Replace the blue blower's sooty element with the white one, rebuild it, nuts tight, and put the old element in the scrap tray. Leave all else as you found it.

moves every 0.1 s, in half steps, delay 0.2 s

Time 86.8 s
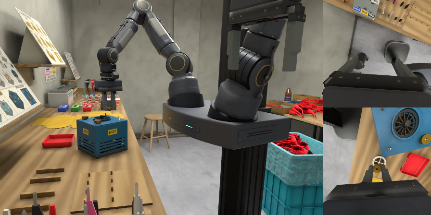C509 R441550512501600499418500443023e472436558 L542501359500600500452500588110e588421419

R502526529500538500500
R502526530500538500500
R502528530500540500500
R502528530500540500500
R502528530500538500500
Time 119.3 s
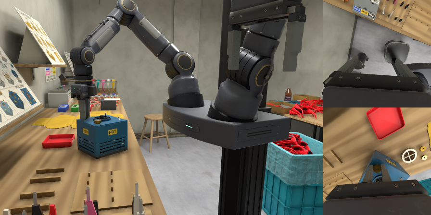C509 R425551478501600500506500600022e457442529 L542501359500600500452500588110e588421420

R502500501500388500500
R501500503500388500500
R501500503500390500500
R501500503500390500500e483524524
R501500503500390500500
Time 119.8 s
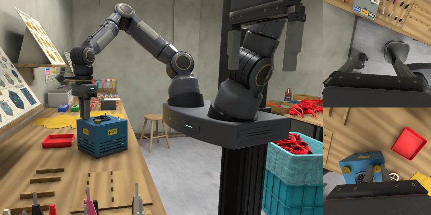C509 R425551478500600500420500560022e453446535 L542501359500600500452500588110e588421420

R501500503500390500500
R501500503500388500500
R501500503498388499500
R501500503498390499500e486528521
R501500503500388500500
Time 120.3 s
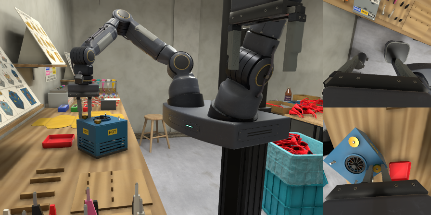C509 R425551478500600500405500468022e450451540 L542501359500600500452500588110e588421420

R502500501500390500500
R502500501500390500500e488526517
R502498501500412500500
R502494501500454500500
R502494501500486500500
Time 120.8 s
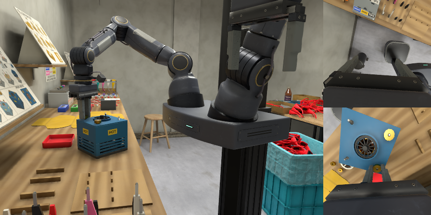C509 R425551478501600500473500404022e447458544 L542501359500600500452500588110e588421420

R502494501
hold
hold
hold
R501480503
R500462506499502502500
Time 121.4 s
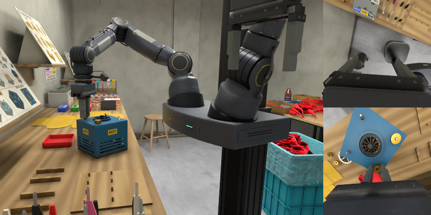C509 R425550478501600500485500401022e446459545 L542501359500600500452500588110e588421420

R499460515499512502500
R498474523500522500500
R497486531500532500500
R496494535500538500500
R496500539500540500500
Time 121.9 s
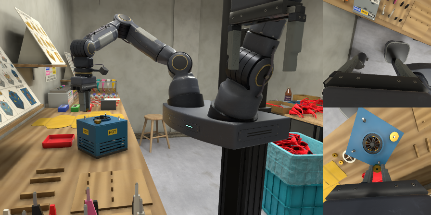C509 R424544480500600500477500403022e450454548 L542501359500600500452500588110e588421420

R496502539500540500500
R497506537500538500500e511494521
R495508538500538500500
R496514541500538500500
R496518539500538500500
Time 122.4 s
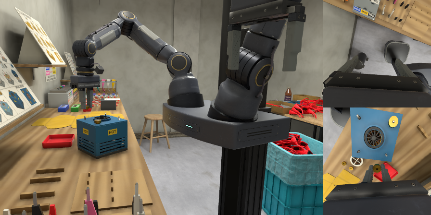C509 R423544489500600500446500416022e454450552 L542501359500600500452500588110e588421420

R496522541500538500500
R496526539500538500500
R496528539500538500500
R496528539500538500500
R496526539500538500500
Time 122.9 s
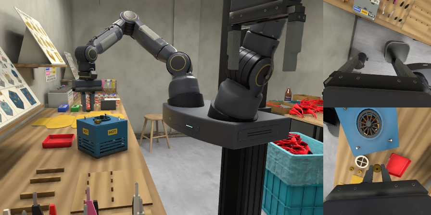C509 R421549499500600500420500439022e457449556 L542501359500600500452500588110e588421420

R496526539500540500500
R496526539500540500500
R496528539500540500500
R496528539500538500500
R496528539500538500500e497512514
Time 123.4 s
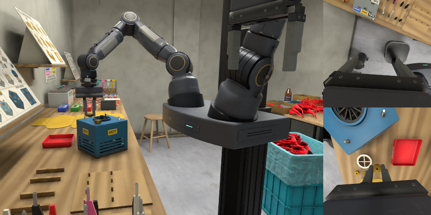C509 R420556509500600500404500470022e457450559 L542501359500600500452500588110e588421420

R496528539500540500500
R495528538500538500500
R495526538502538501500
R495526538502540501500
R496526539500540500500
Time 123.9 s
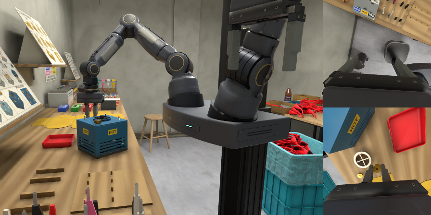C509 R419564519501600500400501505022e457452562 L542501359500600500452500588110e588421420

R496528539500538500500
R497528537500538500500
R497530533500536500500
R497530526499528502500
R500532519500518500500
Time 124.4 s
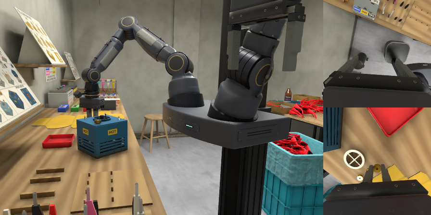C509 R417572529501600500408501539022e456454563 L542501359500600500452500588110e588421420

R500534511500508500500
R502534505
R502528501
R502518501
R500508500
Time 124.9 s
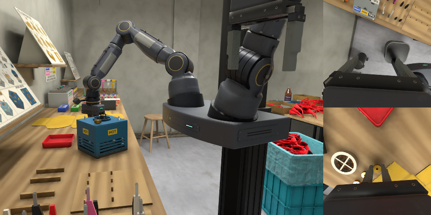C509 R416580533501600500415501552022e453459563 L542501359500600500452500588110e588421419

hold
hold
hold
R502498501
hold
hold
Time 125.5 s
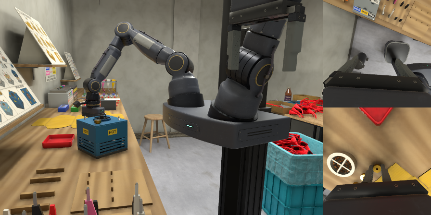C509 R416583533501600500414501552022e452461563 L542501359500600500452500588110e588421419

hold
R502500501500500500513
hold
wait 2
R500498500
hold
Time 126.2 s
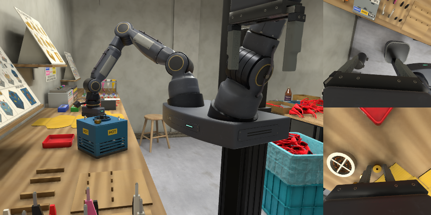C509 R416583533501600500414501552035e452461563 L542501359500600500452500588110e588421419

R500490500
R503474499
R504456495500504500500
R508446484500512500500
R512442472500522500500
R515438459500532500500
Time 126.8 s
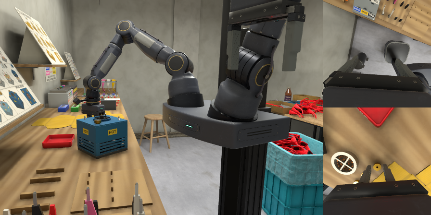C509 R416578533501600500415501553035e454458563 L542501360500600500452500588110e588421420

R517438453500538500497
R518438451500540500500
R520438452500540500500
R520438452500540500500
R520440450500540500500
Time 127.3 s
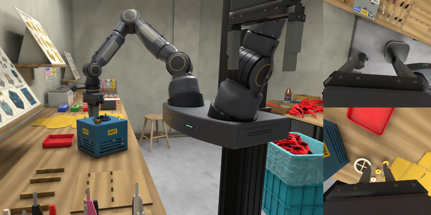C509 R420563523500600500432500574035e460446557 L542501359500600500452500588110e588421419

R519448447500538500500
R520456445500538500500
R518466449498538499500e509486482
R519476454498538499500
R518484457500538500500
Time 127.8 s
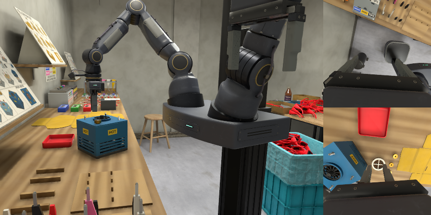C509 R425549509500600500462500592032e466437550 L542501359500600500452500588110e588421419

R518490456500540500500
R519494454500540500500
R517496453500540500500
R518498451500540500500
R518498451498538499500
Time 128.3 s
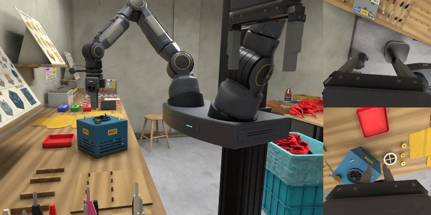C509 R429545497500600500496500600032e466435544 L542501359500600500452500588110e588421419

R520500452498538499500
R520498452500540500500
R520498452500540500500
R518498451500538500500
R517500453500540500500
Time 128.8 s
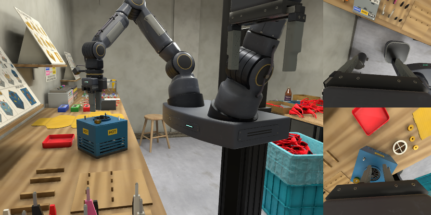C509 R433545485500600500531500595032e465435534 L542501359500600500452500588110e588421420

R519500454500540500500e495504466
R520498452500540500500
R518498451500538500500
R517498453500538500500
R518498457498534499500
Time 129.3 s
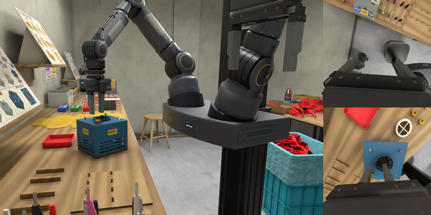C509 R438545472500600500562500579032e464435525 L542501359500600500452500588110e588421420

R513498471497526501500
R509500482499516502500
R505500493500508500500
hold
hold
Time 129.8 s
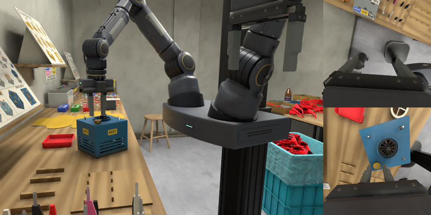C509 R441545463500600500579500561032e465435517 L542501359500600500452500588110e588421420

R500510500
R503522499
R503528499
R502524501
R502518501
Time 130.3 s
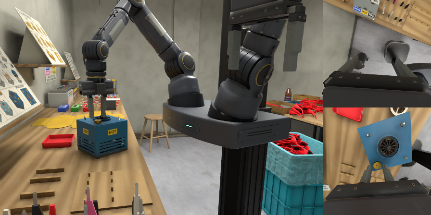C509 R442547462501600500581500559032e464436515 L542501359500600500452500588110e588421420

R501510503
hold
hold
R502498501500500500478
hold
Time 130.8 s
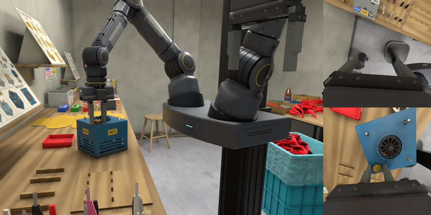C509 R442552461501600500581500559032e463438513 L542501359500600500452500588110e588421420

hold
hold
hold
R499500502499500502500
R499500502499492502500
R499500502499456502500
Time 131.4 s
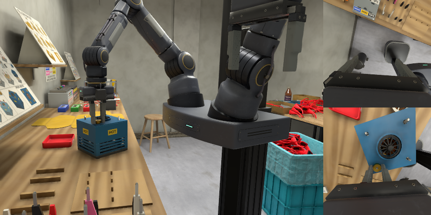C509 R442551461501600500581499559024e463438513 L542501359500600500452500588110e588421420

R499500502500416500500e479514522
R499500502500392500500
R499500502498388499500
R498500499497388501500
R498500499499386502500
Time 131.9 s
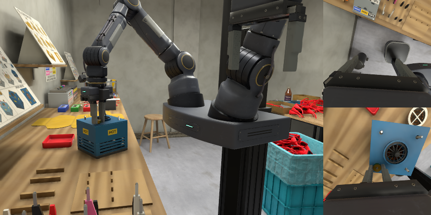C509 R442551462500600500544500590024e460440516 L542501359500600500452500588110e588421419

R498500499497386501500e474524525
R497500497497388501500
R497500497497388501500
R498500495497388501500
R499500496497388501500e478528520
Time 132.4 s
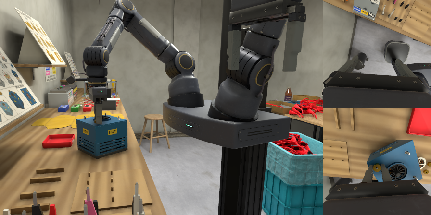C509 R442551462500600501450500587023e454445522 L542501359500600500452500588110e588421419

R500500494498388499500
R500500494498388499500
R500500494498388499500
R502500494497388501500
R502500494498388499500e481530518
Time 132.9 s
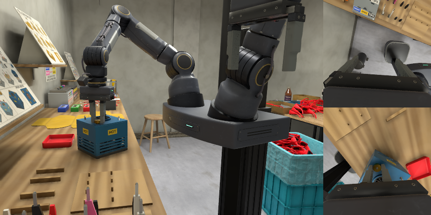C509 R442551462500600501400500506023e450450527 L542501360500600500452500588110e588421419

R503500497498386499500
R503500497498388499500
R503500497498388499500
R503500497498394499510e484528514
R503500497498430499509
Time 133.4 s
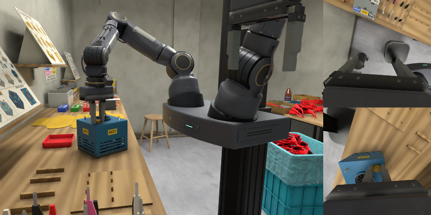C509 R441551462500600501439501421022e446456531 L542501359500600500452500588110e588421419

R503500497498470499500
hold
hold
hold
R504500501500506500500
